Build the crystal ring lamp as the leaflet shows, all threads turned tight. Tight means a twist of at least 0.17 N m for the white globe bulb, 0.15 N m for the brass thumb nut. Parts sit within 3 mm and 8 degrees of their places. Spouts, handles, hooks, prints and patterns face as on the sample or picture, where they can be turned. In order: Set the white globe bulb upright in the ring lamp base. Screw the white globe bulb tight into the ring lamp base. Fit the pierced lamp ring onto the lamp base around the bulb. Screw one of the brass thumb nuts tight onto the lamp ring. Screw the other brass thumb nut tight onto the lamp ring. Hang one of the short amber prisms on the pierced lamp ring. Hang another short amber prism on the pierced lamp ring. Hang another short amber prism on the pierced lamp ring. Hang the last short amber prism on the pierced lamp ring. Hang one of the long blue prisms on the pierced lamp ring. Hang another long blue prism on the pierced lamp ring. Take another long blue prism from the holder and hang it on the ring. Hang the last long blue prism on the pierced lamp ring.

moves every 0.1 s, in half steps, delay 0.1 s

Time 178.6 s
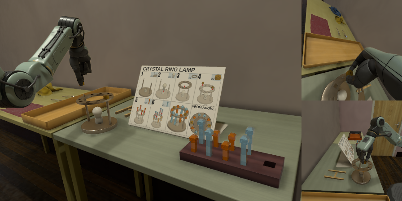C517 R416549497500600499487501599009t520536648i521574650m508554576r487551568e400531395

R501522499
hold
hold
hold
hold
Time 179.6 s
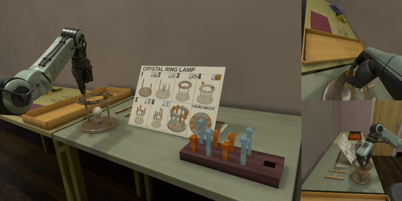C517 R416557497500600500487500599009t520536648i521574650m508554576r487551568e400534393

R499510499
R500510500
R500510500
R501508499t502510498r499501499
hold
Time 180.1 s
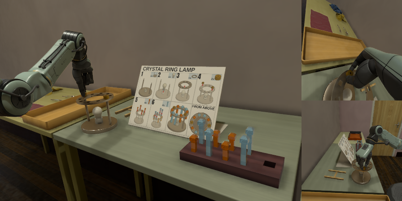C517 R416560497500600499487500599009t520536648i521574650m508554576r487551568e399535392

hold
Rt501509498i501492498m500500501r500500501
Rt500499499i500501499m500500502r500499502
Rt499495500i500505500m500500503r500499503
Rt495496500i504504500m500500503r500499503
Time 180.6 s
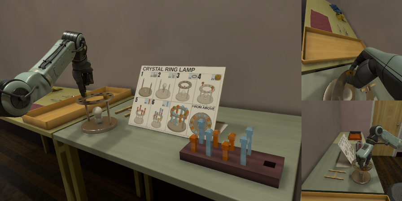C517 R416560497500600500487500599010t520535648i521575649m508554577r486552569e399535392

Rt489500500i510500500m500500503
R500498500t485505500i514495500m500500503r500500502
Rt486508500i513492500r500500502
Rt494509500i506492500m500500502
Rt502510500i499491499
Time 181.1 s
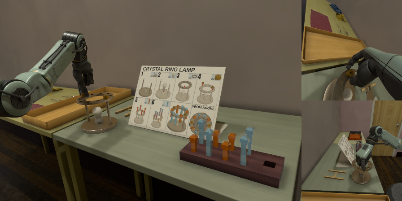C517 R416560497500600500487500599006t503538648i537572650m508554582r486551572e399535392

Rt508511499i494490498r500500501
Rt510506500m500500501
hold
Rt509505499i495493497r500500501
Rt509505499i494494497
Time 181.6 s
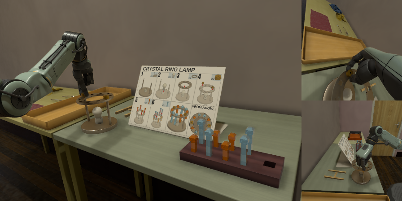C517 R416560497500600500487500599000t507542649i535568650m508554583r486551573e399535392

Rt510506498i494494497
Rt511506498i494493497m500500501
Rt511507497i494493496
Rt511508497i494492497
hold
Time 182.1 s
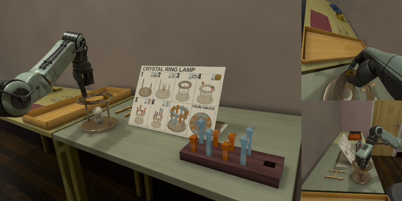C517 R416560497500600500487500599007t514537649i527573650m508554584r486551574e399535392

Rt504500500i497500500
Rt502498500i498502500
Rt501496499i499504499
Rt499497499i502503499
R500500500t493499500i508501500
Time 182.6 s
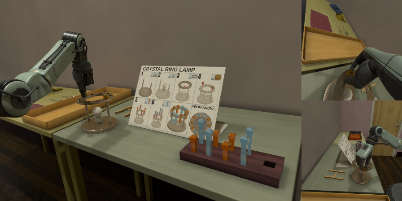C517 R416560497500600500487500599012t519534648i521576650m508554584r486551574e399535392

Rt487504500i513497500
Rt485508500i514493500
Rt490509500i509492500
Rt498509500i501492499
Rt506510499i496490498
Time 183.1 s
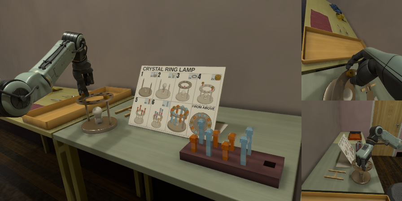C517 R416560497500600500487500599005t504539648i538572650m508554584r486551574e399535392

Rt509510499i494490497
Rt509506499i495493498
Rt509505500i495494498
Rt510505499i495494498r500499501
Rt510505498i494494497
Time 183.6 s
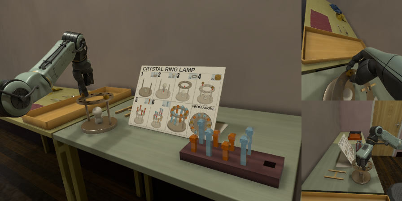C517 R416560497500600500487500599000t507542648i534568650m508554584r486551574e399535392

Rt511506498i494494497
Rt511507498i494493497
Rt511508497i494493497
Rt510509497i495492497
hold
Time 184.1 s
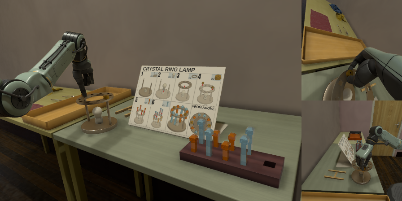C517 R416560497500600500487500599008t515537649i526573650m508554584r486550575e399535392

Rt503499500i498502500
Rt501496500i499505500
Ri500505500
Rt495498500i505502500
Rt488502500i511498500
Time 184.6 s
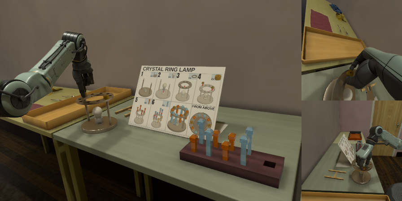C517 R416560497500600500487500599014t519533648i521578650m508554584r486550575e399535392

Rt484507500i514493500
Rt487508499i512492499
Rt496509499i505492499
Rt504510499i498491498
Rt509511499i494490498
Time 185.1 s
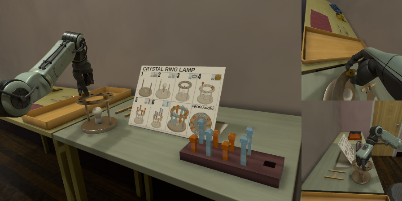C517 R416560497500600500487500599001t503541648i538569649m508554584r486550575e399535392

Rt509506500
Ri495494498
Rt509505499
Rt509505498i494494497
Rt511506498i494494497
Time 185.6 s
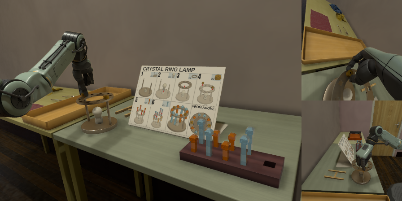C517 R416560497500600500487500599001t507541648i534568650m508554584r486550575e399535392

Rt511506498i493494497
Rt512508498i494493497
Rt511509497i495492497
Rt509510497i496491497
Rt504500499i496501499
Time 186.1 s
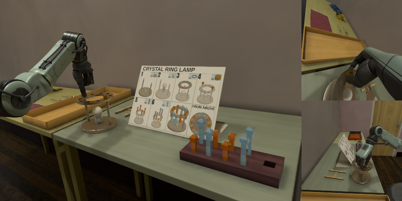C517 R416560497500600500487500599009t517536649i524573650m508554584r486550575e399535392

Rt502497500i498503500
Rt501496500i500505500
Rt498497500i504503500
Rt491500500i509500500
Rt486505500i514495500
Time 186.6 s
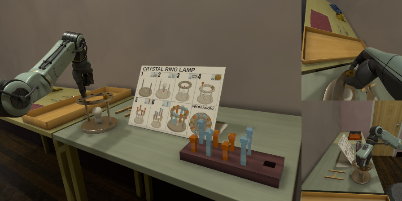C517 R416560497500600500487500599015t518532648i523578650m508554584r486550575e399535392

Rt485509500i513492500
Rt492509499i507492499
Rt501509499i500492498
Rt507510499i495490498
Rt508510499i494490498
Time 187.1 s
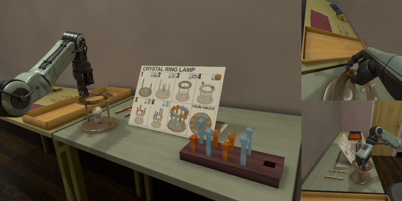C517 R416560497500600500487500599000t504542648i537568649m508554584r486550575e399535392

Rt508506500i495494499
Rt509505500
Rt510505499i495495497
Rt511505498i495495496
Rt511506497i493494496
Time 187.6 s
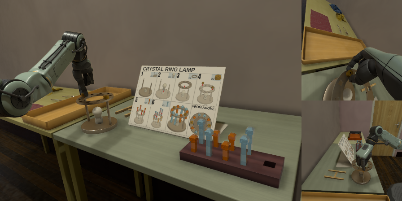C517 R416560497500600500487500599001t507541649i533569650m508554584r486550575e399535392

Rt511507497i493493497
Rt511508497i494492497
Rt510510497i496492497
Rt509511497i498491497
Rt503499500i498502500
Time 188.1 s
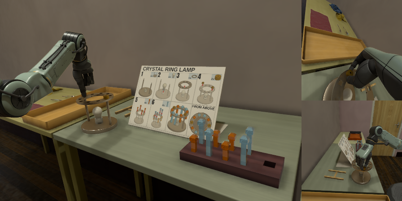C517 R417560497500600500487500599009t518536648i522574650m508554584r486550575e399535392

Rt501496500i499505500
Rt498496500i501504500
Rt494498500i507502500
Rt487503500i512497500
Rt485507500i514493500
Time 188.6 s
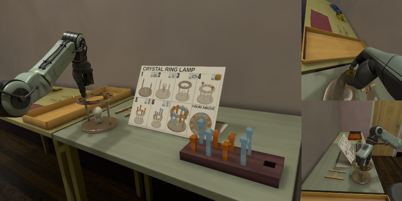C517 R416560497500600500487500599015t516532648i526578650m508554584r486550575e399535392

Rt489509500i510492500
Rt497509499i503492499
Rt505510499i497490498
Rt508510499i494489497
Rt509506500i495493498
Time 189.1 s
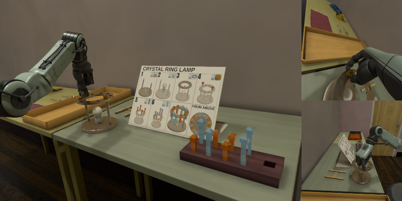C517 R416560497500600500487500599000t504543648i536568649m508554584r486550575e399535392

Rt509505500
Rt509505499i495494498
Rt510505498i494495497
Rt511506498i493495497
Rt512507498i494494497
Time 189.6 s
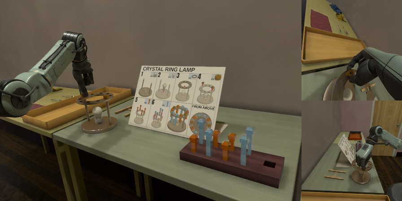C517 R416560497500600500487500599002t508540648i532570650m508554584r486550575e399535392

Rt512508498i494493497
Rt511509497i495491497
Rt509510497
Rt503499499i498501499
Rt501496500i499504500
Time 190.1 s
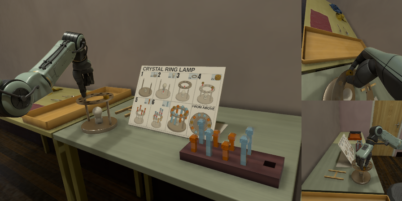C517 R416560497500600500487500599009t519536649i522574650m508554584r486550575e399535392

Rt500496500i500505500
Rt496498500i504503500
Rt489501500i510499500
Rt485506500i514494500
Rt486508500i513492500
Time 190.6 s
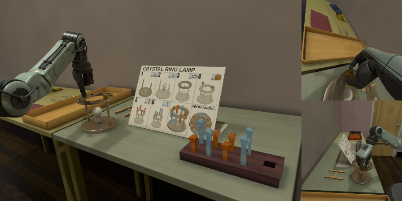C517 R416560497500600500487500599014t512533649i529577650m508554584r486550575e399535392

Rt494509499i506492499
Rt502509499i499491498
Rt508510499i494490498
Rt510507500
R500500500i495494498
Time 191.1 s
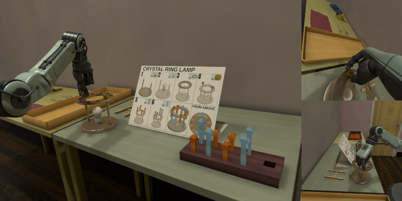C517 R416560497500600500487500599000t505543648i535567649m508554584r486550575e399535392

Rt509506499
Rt510506498i495494497
Rt510506498i494494497
Rt511506498i493494497
Rt511508498i493493497
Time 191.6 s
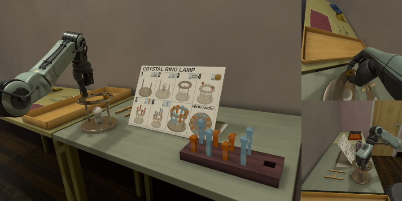C517 R416560497500600500487500599005t511539649i530571650m508554584r486550575e399535392

Rt510509497i494492497
Rt509510497i496491497
Rt504500499i497501500
Rt502498500i499503500
Rt501496500i500505500
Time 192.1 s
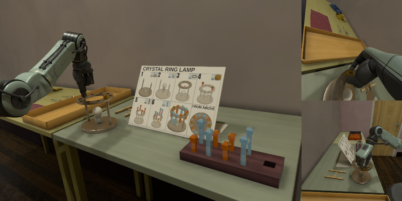C517 R416560497500600500487500599010t519535649i521575650m508554584r486550575e399535392

Rt499497500i502503500
Rt492499500i507501500
Rt487504500i513496500
Rt485508499i514493499
Rt490509499i509492499
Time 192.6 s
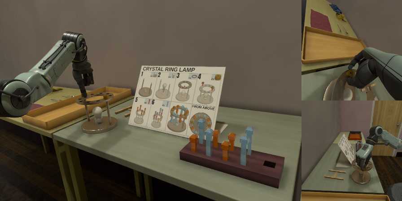C517 R416560497500600500487500599012t509534649i532576650m508554584r486550575e399535392

Rt499509499i502492499
Rt506510499i496490498
Rt509510499i494490498
Rt509506500i495493498
Rt509505500i495494498
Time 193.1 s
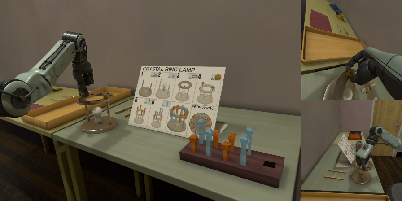C517 R416560497500600500487500599000t506543648i535567649m508554584r486550575e399535392

Rt509505499i495494497
Rt510505498i494494497
Rt511506498i494494497
Rt511507498i493494497
Rt511508498i494493497
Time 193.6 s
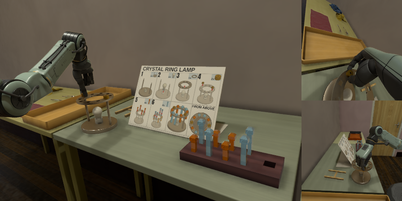C517 R416560497500600500487500599006t512538648i529571650m508554584r486550575e399535392

Rt510509497i495492497
Rt508510497
Rt503499500i498501500
Rt501496500i499505500
Ri500505500
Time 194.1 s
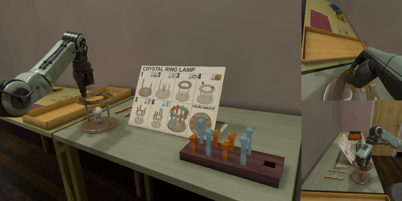C517 R416560497500600500487500599011t519534649i521575650m508554584r486550575e399535392

Rt495498499i505502499
Rt488502500i511498500
Rt485507500i515494500
Rt487508500i512493500
Rt496509499i505492499
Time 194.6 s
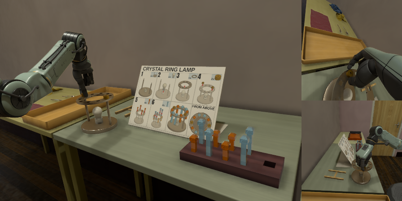C517 R416560497500600500487500599011t508534649i532576650m508554584r486550575e399535392

Rt503510499i497491498
Rt509511499i494489498
Rt509506500i495493499
Ri496494498
Rt509505499i495494497
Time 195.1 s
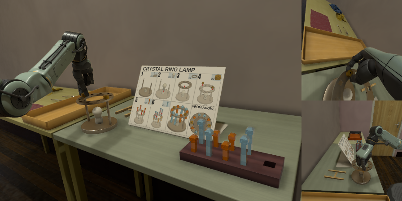C517 R416560497500600500487500599000t506543648i535567650m508554584r486550575e399535392

Rt510505498i495494497
Rt511505498i494494497
Rt511506498i493494497
Rt511508498i493493497
Rt510509497i494492497
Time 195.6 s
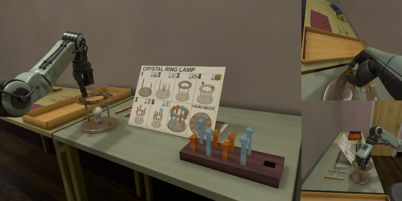C517 R416560497500600500487500599007t513537649i528572650m508554584r486550575e399535392

Rt509510497
Rt504500499i497501499
Rt503498500i499504500
Rt502496500i500505500
Rt498497500i503503500
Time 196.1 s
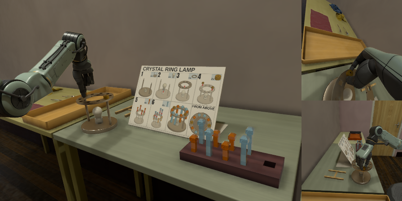C517 R416561497500600500487500599011t519534648i521575649m508554584r486550575e399535392

Rt491500500i509500500
Rt485505500i513495500
Rt485509500i513492500
Rt492509499i508492499
Rt501509499i501491499
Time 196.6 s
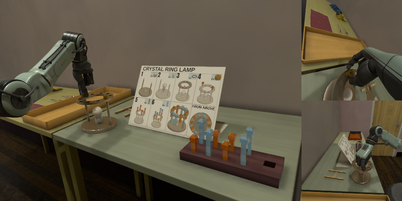C517 R416560497500600500487500599009t505536649i535574650m508554584r486550575e399535392

Rt507510499i495490498
Rt509510499i494490498
Rt509505500i495494498
hold
Rt510505499i495495497
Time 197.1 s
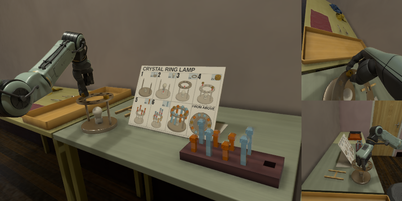C517 R416560497500600500487500599000t506542648i535567650m508554584r486550575e399535392

Rt510505498i494495497
Rt511506498i493495497
Rt512507498i493494497
Rt511508497i494492497
Rt510510497i495491497
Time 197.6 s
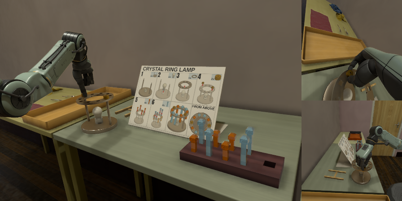C517 R416560497500600500487500599007t512537649i527572650m508554584r486550575e399535392

Rt508510497
Rt503499500i498502500
Rt501496500i500505500
Rt499496500i502504500
Rt494498500i507502500
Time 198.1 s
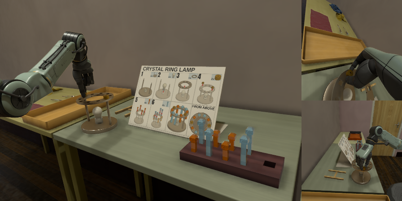C517 R416560497500600500487500599013t520533649i521577650m508554584r486550575e399535392

Rt487503500i512497500
Rt485507500i514493500
Rt489509499i510492499
Rt497509499i503492499
Rt505510499i497491498
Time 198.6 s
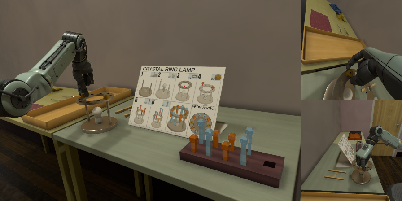C517 R416560497500600500487500599004t503539648i538571649m508554584r486550575e399535392

Rt508510499i494490498
Rt509506500i495493498
Ri495494498
Rt509505499i495494497
Rt510505498i494494497
